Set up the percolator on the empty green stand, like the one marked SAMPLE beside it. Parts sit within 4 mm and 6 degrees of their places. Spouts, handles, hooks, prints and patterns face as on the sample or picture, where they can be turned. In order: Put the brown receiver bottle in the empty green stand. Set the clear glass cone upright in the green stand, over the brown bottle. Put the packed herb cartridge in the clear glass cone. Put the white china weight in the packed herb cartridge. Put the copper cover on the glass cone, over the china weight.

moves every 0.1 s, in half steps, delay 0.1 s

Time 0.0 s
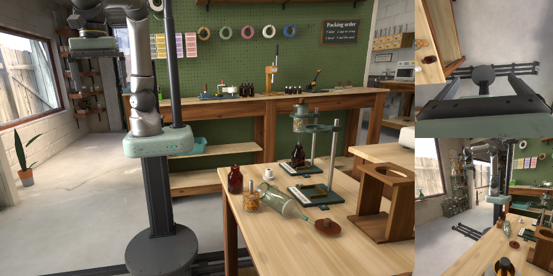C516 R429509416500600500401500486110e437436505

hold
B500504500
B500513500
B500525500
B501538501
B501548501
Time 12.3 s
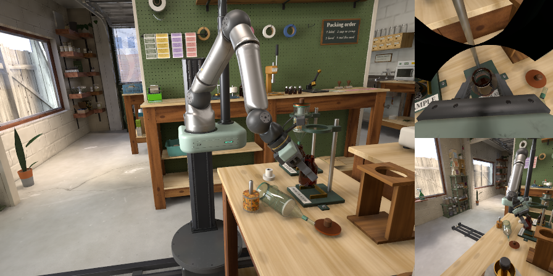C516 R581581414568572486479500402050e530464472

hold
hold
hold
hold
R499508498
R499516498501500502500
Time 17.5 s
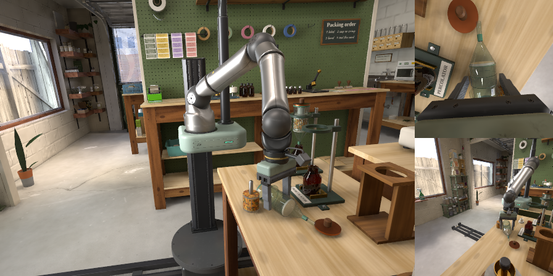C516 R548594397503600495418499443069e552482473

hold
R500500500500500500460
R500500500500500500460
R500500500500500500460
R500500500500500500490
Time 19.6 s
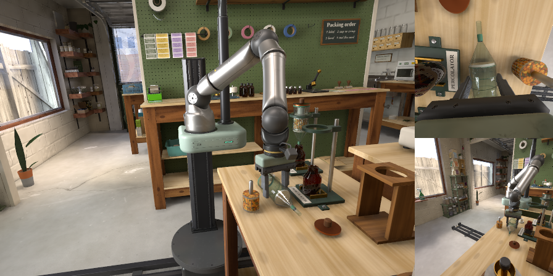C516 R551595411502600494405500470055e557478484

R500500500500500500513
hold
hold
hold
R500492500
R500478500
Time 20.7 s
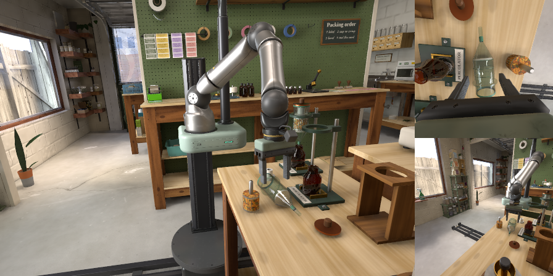C516 R550582413502600493405500470068e555470490

R485492543
R490502528
R494502513
hold
R500502500
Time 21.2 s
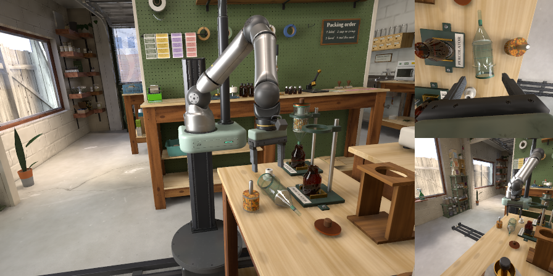C516 R547578423502600493405500470082e552463497

hold
hold
hold
R499510498
R501524497
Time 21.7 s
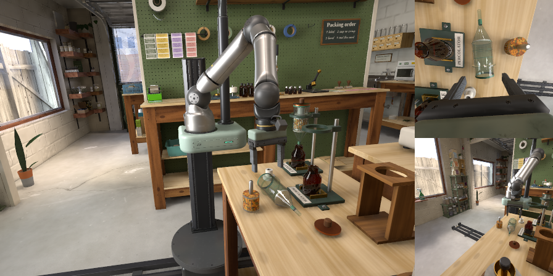C516 R547578423502600493405500470082e552463497

R502542496
R502552496
R499550496
R499540496502500499500e513526480
R501528497e512522485
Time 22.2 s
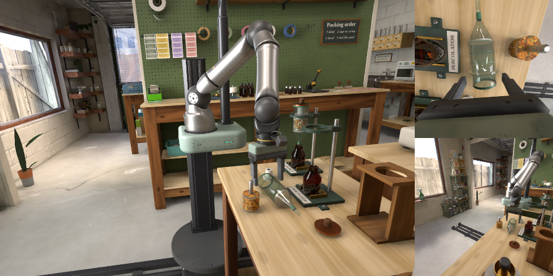C516 R547590422502600494405500470082e554469491

R502518499e506512491
R500508500e501504494
Re499502498
hold
R500500500500500500460
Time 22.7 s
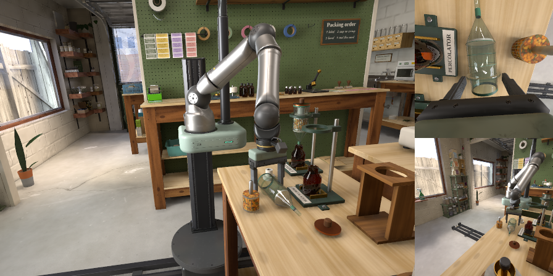C516 R548594422502600494405500470082e556472489

R500500500500500500460
R500500500500500500460
R500500500500500500490
R500500500500502500490
R500494500504504499490
R502488499508506497500
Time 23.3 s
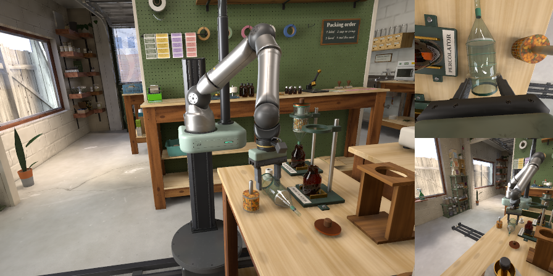C516 R548594422502600494404501471055e556472489

R503478498512512492500
R506470498518518488500
R509462499523522487500
R511456498525524486500
R514444500525522486500
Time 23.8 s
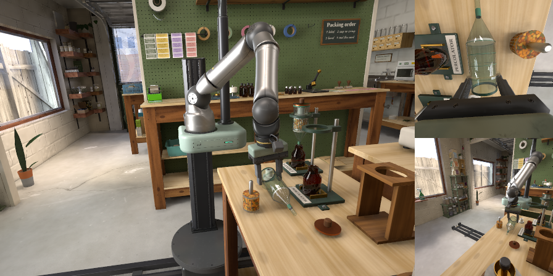C516 R549587421510599508402511485055e553471486

R516434499525522486500
R518420498525522486500e475482490
R518408495525522486500e471480493
R518400495525522486500e468478492
R516396492526524485500e466478491
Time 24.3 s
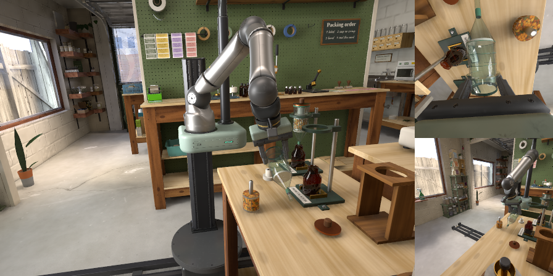C516 R553567421526593527403524510055e545466482

R515394490526524485500e467482490
R517396489525522486500
R521396489525522486500
R524396489525522486500
R531396489523524485500e477490494
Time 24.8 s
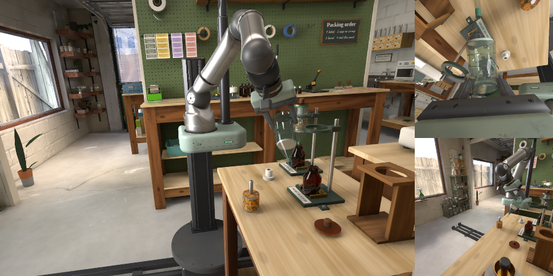C516 R558538418545580540412530538055e536461480

R541400490523524485500e474490493
R548408490523522485500e466486491
R547416491523522485500e458484491
R546430494525522486500e470488494
R543442496525524486500e484492498
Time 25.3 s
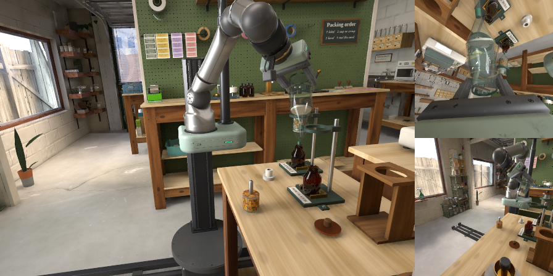C516 R569512415564562545427529562055e527458478

R538456496526524485500
R531466499526522485500
R523474499525522486500
R520482501525522486500
R517488501526520485500
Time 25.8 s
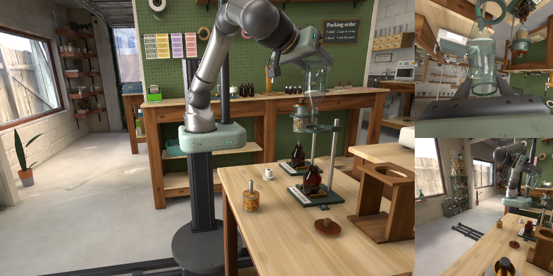C516 R579500415580542542446520582055e524456478

R514492500526520485500
R512496500525520486500
R508500502523520487500
R506504501518514491500
R503506501511508495500
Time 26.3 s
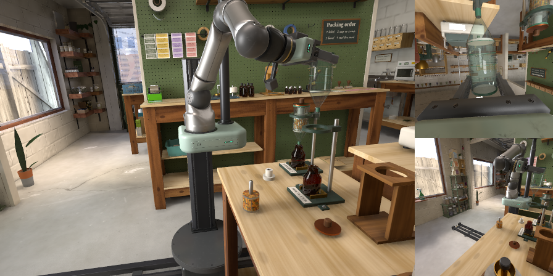C516 R583498415592521533465504594055e522454480

hold
R500500500502502499500
hold
R500500500
R500502500
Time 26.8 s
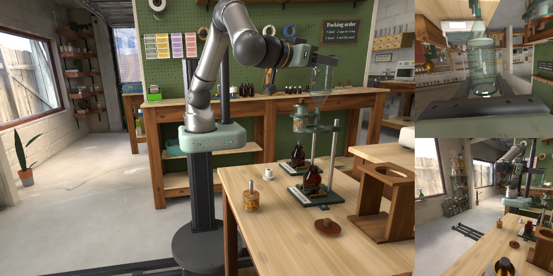C516 R583499415594517530470500595055e522453480

R500510500498500501500
R500522500
R500542500e514514488
R498560501e520520482
R500572500
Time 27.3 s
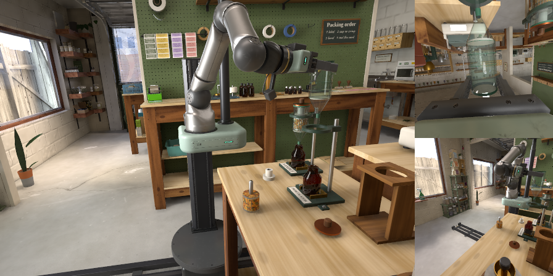C516 R583504415594518530470501595055e524455479

R500576500
R500578500
R500578500
R499574498e519534474
R500566500e519534478
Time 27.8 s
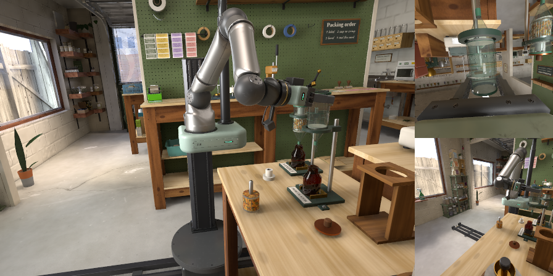C516 R583525415594517530469501595055e528463471

R501550502
R498538501
R498524501
R500516500
R500508500
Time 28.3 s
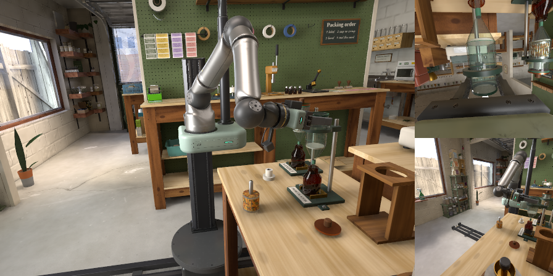C516 R583538415594517530470500595055e531470467

hold
R500502500
hold
R500500500
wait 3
R500500500500500500518
hold
hold
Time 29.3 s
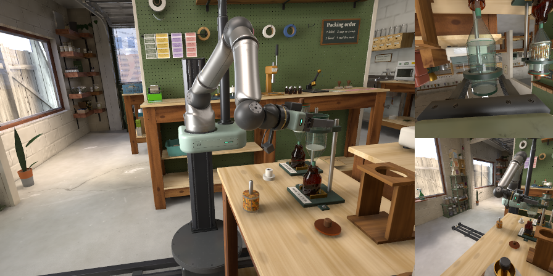C516 R583539415594518530470501595074e531470466

hold
hold
R491498497
R476498492
R458496487497498507500
R446494483494498513500
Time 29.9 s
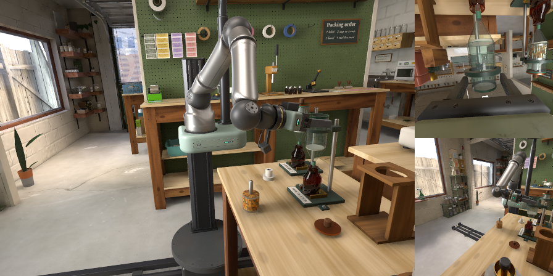C516 R579539414594518530469501595073e530470466

R441492486488496522500
R441494491484492530500e495480518
R445498496483492533500e503480522
R448506498483492533488
R453520497483492533500
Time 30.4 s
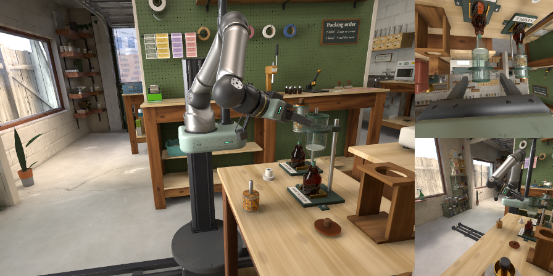C516 R564538411584544531463504593073e527465469

R462536496483492533484
R468546492481492534500
R470548491481492534489
R470546491484492534500
R469544489484492534500e532508512
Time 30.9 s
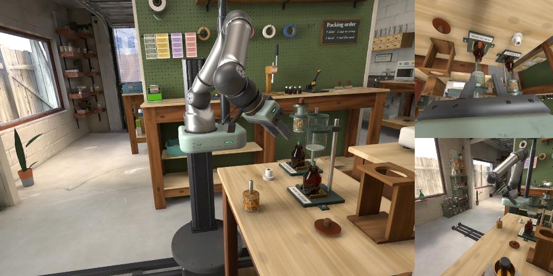C516 R554548409563573527455507589038e530464472

R465540487481492534500e534508516
R462538486481492534500
R457536485481494534500
R456532484481494534500
R454530485482492535500
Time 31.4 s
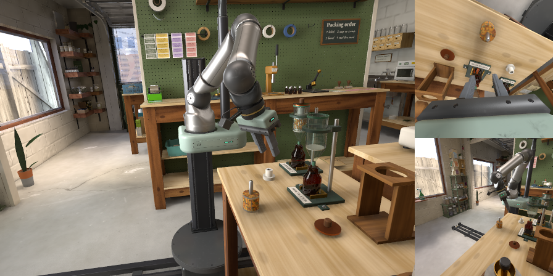C516 R543559406535592516446506584038e538466476

R453532483484492534500
R456536484483492533500
R460540486484494530500e541526511
R472534490486496523500
R486526493492496517500
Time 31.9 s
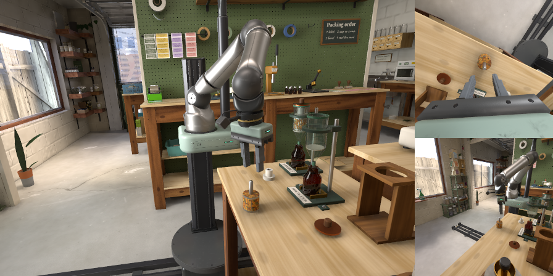C516 R531569401505600503440501580038e547470479

R494514499
R500504500
R500500500498500501500
R500500500
hold
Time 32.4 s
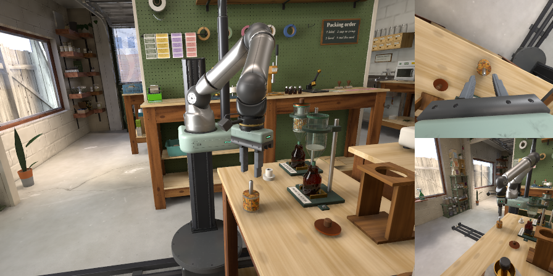C516 R530571401499600500438500579038e550473480

hold
R500510500
R500524500502500499500
R500536500
R500542500
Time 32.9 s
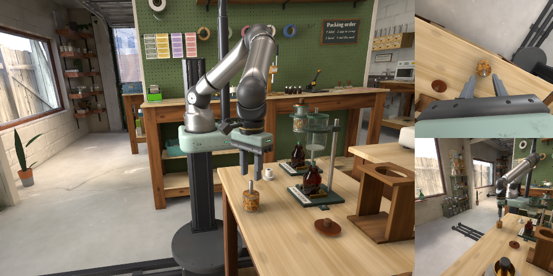C516 R530575401500600500439500579038e550474479

R500536500
R500524500
R500512500
hold
hold
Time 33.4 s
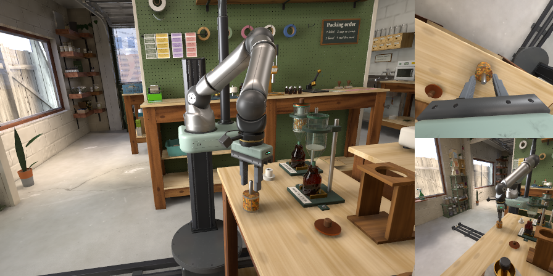C516 R530582401500600500439500579038e551478476

R500500500499500498462
hold
hold
hold
R500498500
R500488500
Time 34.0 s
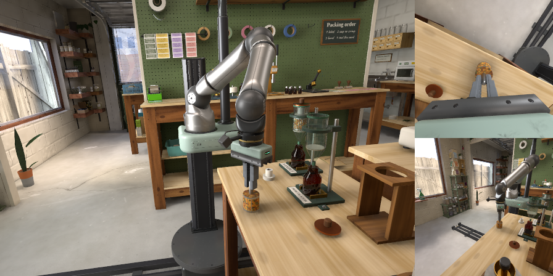C516 R530582401500600500439500579011e551477476

R500474500
R503452501
R504428502e496472527
R509408503e496468534
R517400503
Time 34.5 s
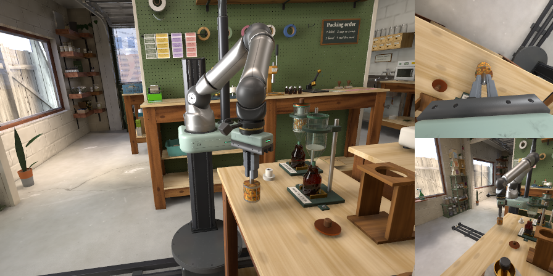C516 R530571401501600500439501579011e550472480

R523398506
R531398511
R542402513
R550408515e501480535
R556414516
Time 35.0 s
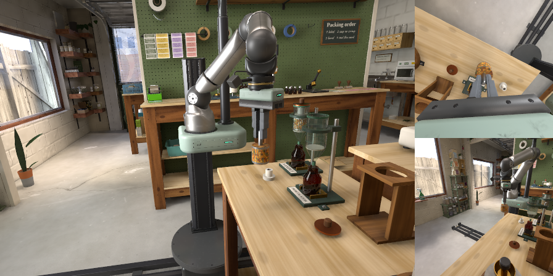C516 R538543403501600500439501579011e547462491

R561416517
R564418518
R567420518
R573428517
R580438517e515510505
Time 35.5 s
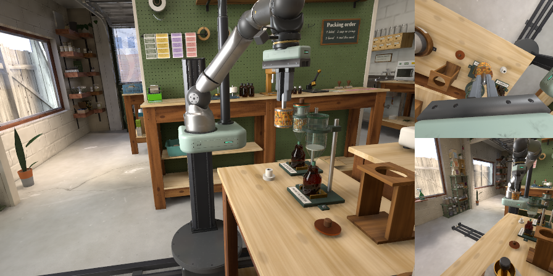C516 R555520408500600500439500579011e547458498

R587462520e524518504
R588488521
R568502516
R540510510
R518508505
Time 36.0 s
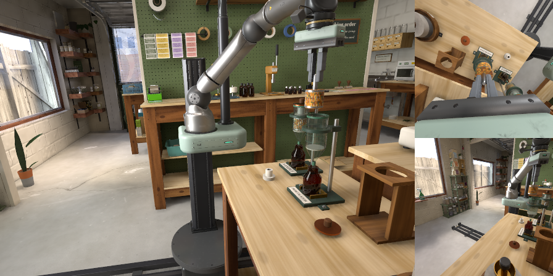C516 R577511413500600500439500579011e552462500

hold
R502500499
hold
hold
R500508500
R500518500501500502500
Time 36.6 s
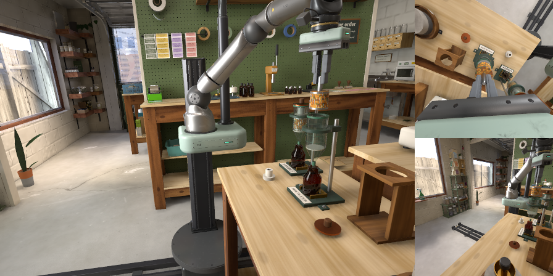C516 R579512414501600500439500579011e553463500

R502534499
R500552500
R500560500
R500562500
R500562500e519516504
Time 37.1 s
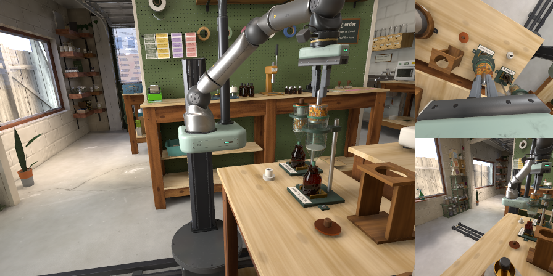C516 R579523414500600501439499579011e555465500

R500558500e519518504
R500550500
R497540499
R500528500
R501518502
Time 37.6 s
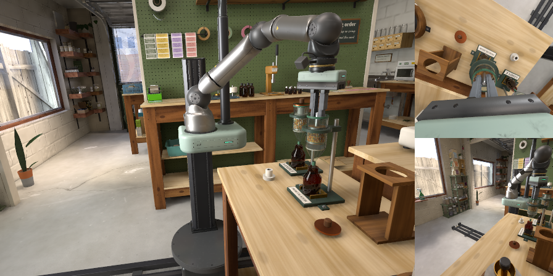C516 R579538413500600500439500579011e559469501

R500510500
hold
hold
hold
R500502500500500500510
R500502500500500500509
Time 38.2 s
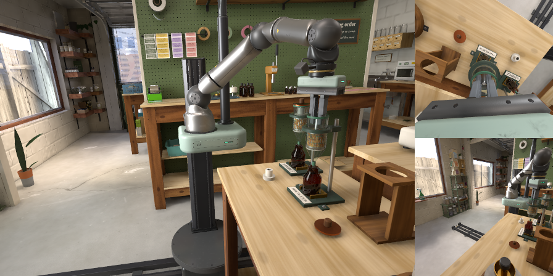C516 R579540414500600500439500579011e560469501

hold
hold
R500498500
R500488500
R500476500
R498460501
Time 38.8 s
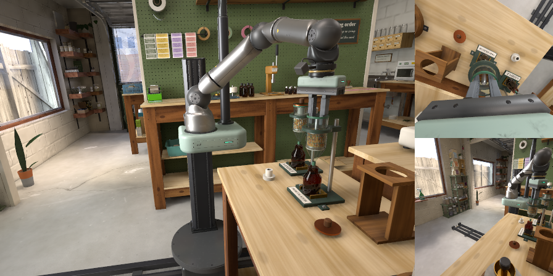C516 R579540414500600500439500579020e559469501

R493450504
R474452522500496500500
R453462545500492500500e474456548
R439486564500488500500e469450563
R437514572500484500510
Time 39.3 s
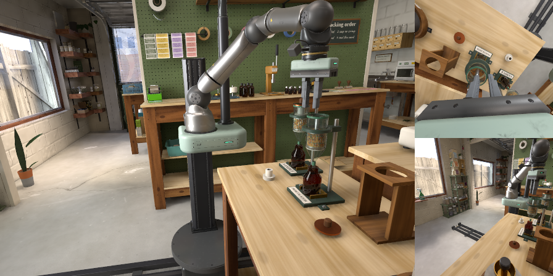C516 R574528419500600500436500577020e554461506

R444540575500482500500
R454560576501480502512
R464574566501480502500
R472582559500480500510e489490527
R477590549500480500500
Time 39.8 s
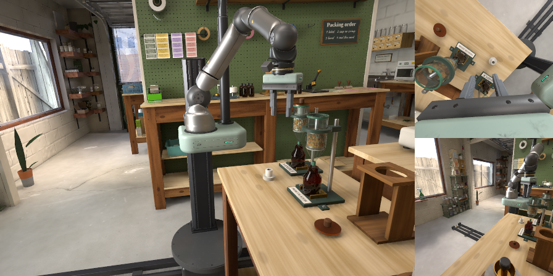C516 R560540438500600500424500565040e544450522

R484598537500482500500
R489602524500488500500
R492604517500494500500
R497600509500496500500e543538467
R499592506
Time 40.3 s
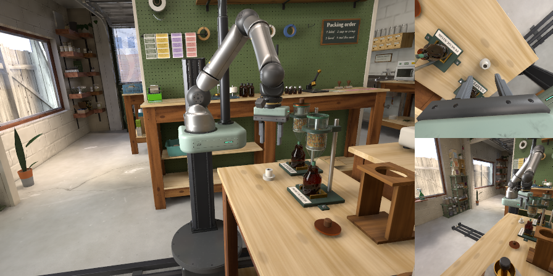C516 R556568448500600500416500554050e548453519

R499570506
R498544501
R500522500
hold
hold
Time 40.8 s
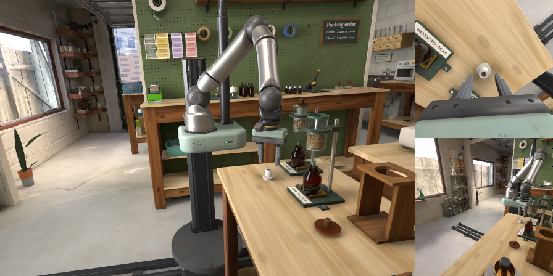C516 R555584449500600500415500553050e555461512

R500510500
R502522499500502500500
R502530499
R503532501
R500528500
